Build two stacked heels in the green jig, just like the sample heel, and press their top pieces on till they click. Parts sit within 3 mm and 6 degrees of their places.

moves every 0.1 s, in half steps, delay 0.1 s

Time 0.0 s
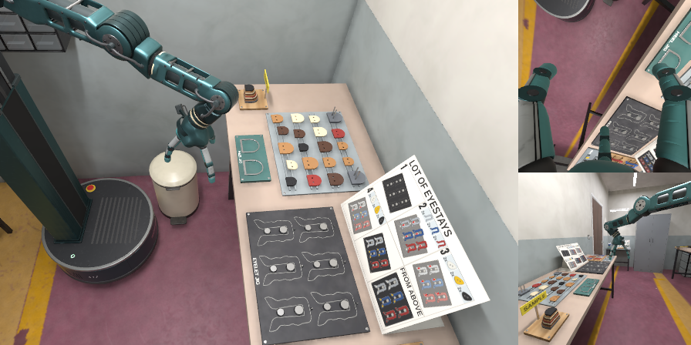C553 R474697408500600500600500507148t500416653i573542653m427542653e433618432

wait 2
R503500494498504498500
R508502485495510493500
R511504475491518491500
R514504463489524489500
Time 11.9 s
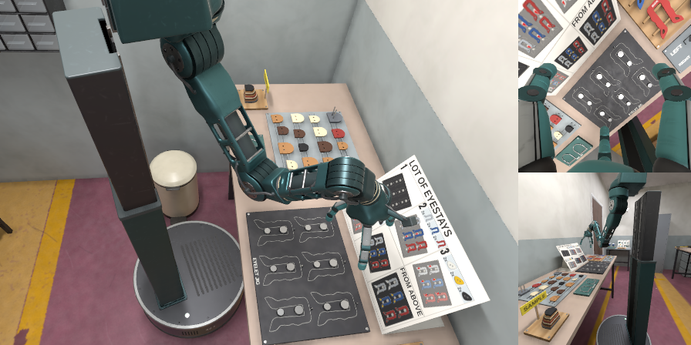C553 R584682353517598488410510457148t500416653i573542653m427542653e520674380

R500500502 B515501585
B515501586
B516501586
B515501585
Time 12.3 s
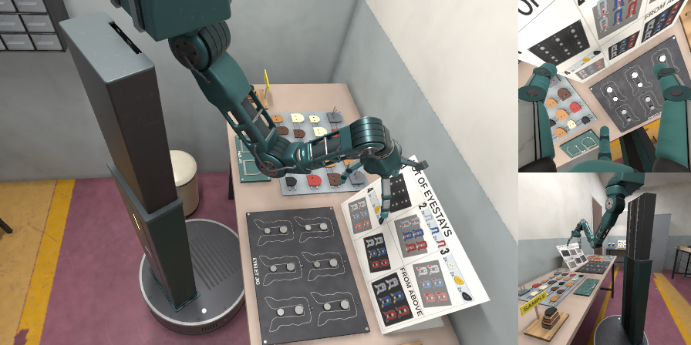C553 R597682389519598493423510437148t500416653i573542653m427542653e529674399

B514501581
B514501578
B513501574
B512501568
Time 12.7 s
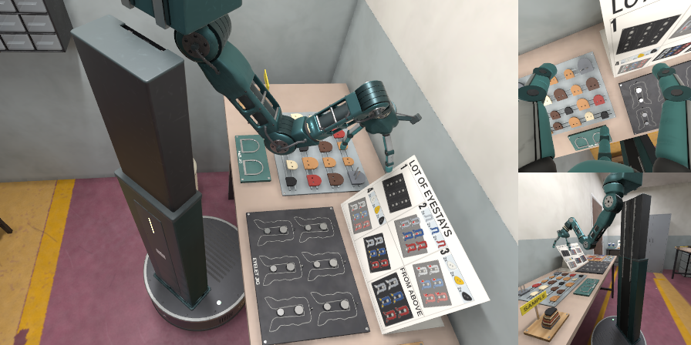C553 R602682424520598497439510421148t500416653i573542653m427542653e533674419

B511501561
R498498498 B510501555
B508501547
B506501537
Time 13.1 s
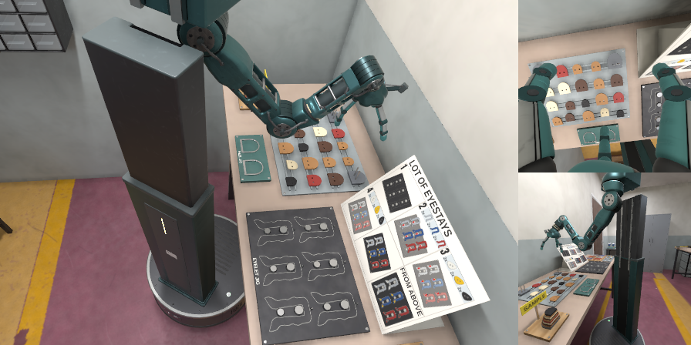C553 R600682449520598500453510412148t500416653i573542653m427542653e533674433

R500500496 B505501529
B503501520
B501501510
R500498498
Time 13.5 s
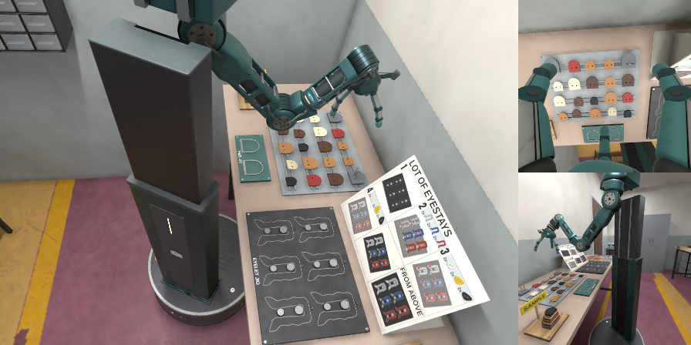C553 R598682458520598501458510410148t500416653i573542653m427542653e533674438

hold
hold
hold
hold
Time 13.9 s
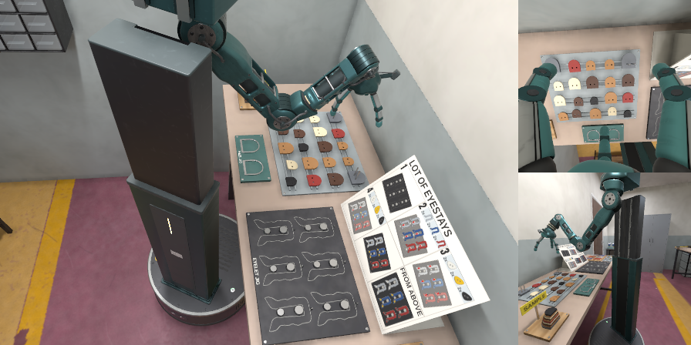C553 R598682457520598502458510410148t500416653i573542653m427542653e533674437

B500500500
R500508500e500508500
R500516500e500516500
R500516500e500516500
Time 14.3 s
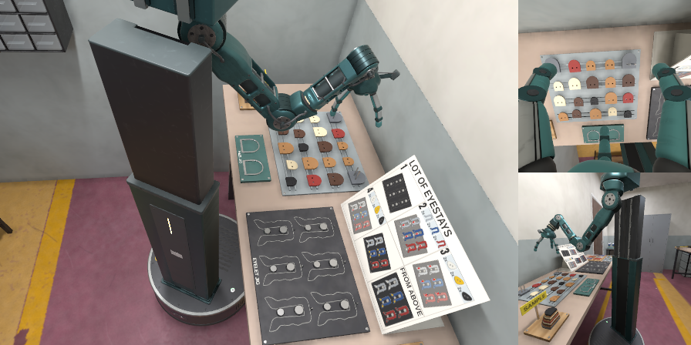C553 R598683457520598502458510410148t500416653i573542653m427542653e533675437

R500506500
hold
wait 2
R500502502t500505500i496498500m504498500
R501504508t500511500i491495500m509495500
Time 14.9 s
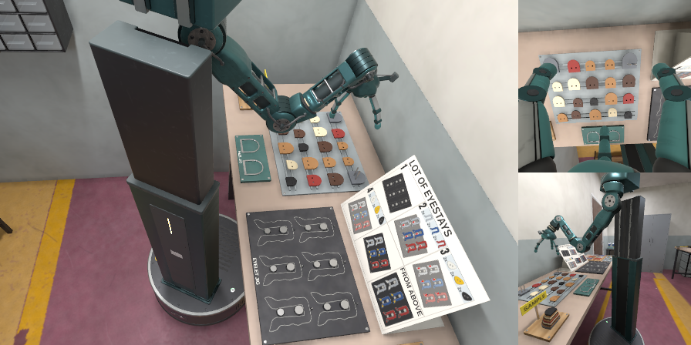C553 R598684457520598502458510410148t500417653i572542653m428542653e533676437

R502510516t500511500i490494500m510494500
R503518527t500509500i491495500m509495500
R503534541500498502500t500506500i491495500m509495500
R504546553500496504500t500505500i491495500m509495500
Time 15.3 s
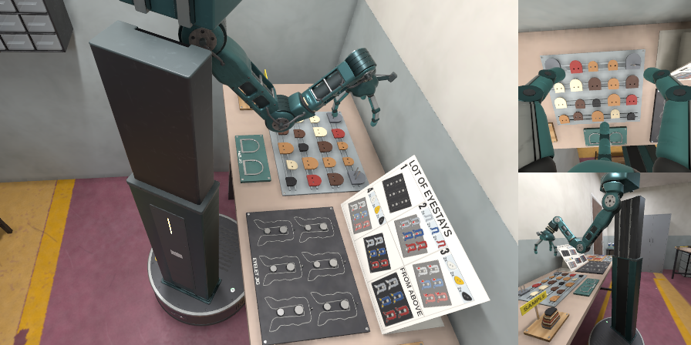C553 R599688462520598502458510410122t500430653i560535653m440535653e531677440

R506556563499494508500t500505500i491495500m509495500
R508562567499494510500t500506500i491495500m509495500
R508564569499492512500t500508500i490494500m510494500
R508566569499492512500t500508500i490494500m510494500
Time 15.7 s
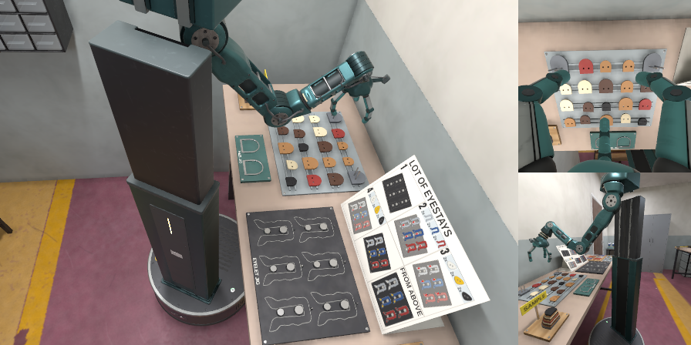C553 R600701476512599501462506408100t500437653i549528653m451528653e530677446

R508566569499490512500t500508500i490494500m510494500
R508566569499490512500t500508500i490494500m510494500
R508566569499492512500t500508500i496497500m504497500
R508566569501494510500t500508500i495497500m505497500
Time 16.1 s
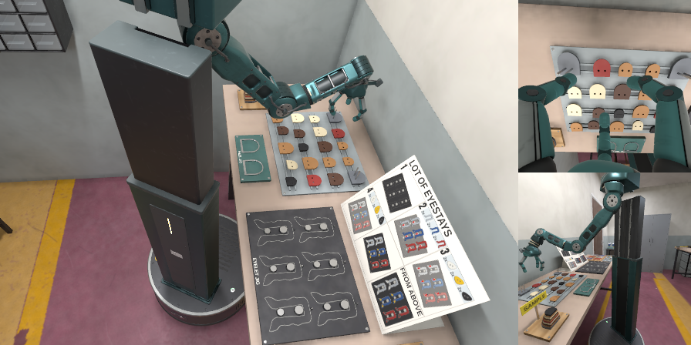C553 R601715490503600500468500405077t500447653i538522653m462522653e533673453

R508568567t500510500
R506568565502498502500t500501499i495497499m505497499
R505564561t500505499i491495498m509495498
R505556555t500504500i500500499m500500499
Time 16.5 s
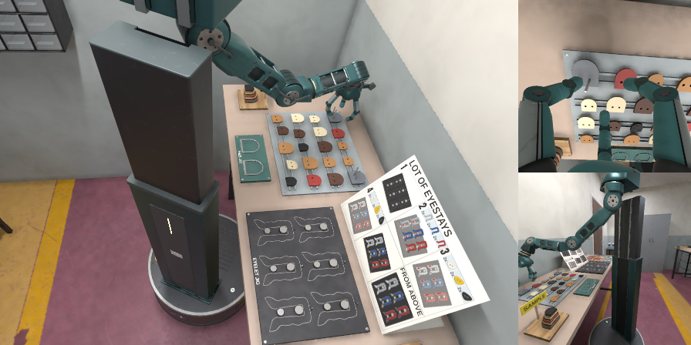C553 R602729504499600499470499405065t500454652i533519652m467519652e537667460

R505544543t500504500i498499500m502499500
R504532531t500503500i504503501m495503501
R504518517m497502501
R503510508
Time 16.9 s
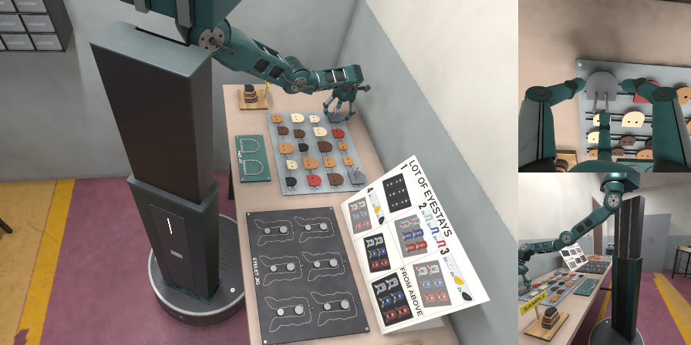C553 R603736510499600500470500405063t500459652i534520652m466520652e541660465

hold
hold
hold
hold
R500510502500498500500t500505500i495497500m505497500
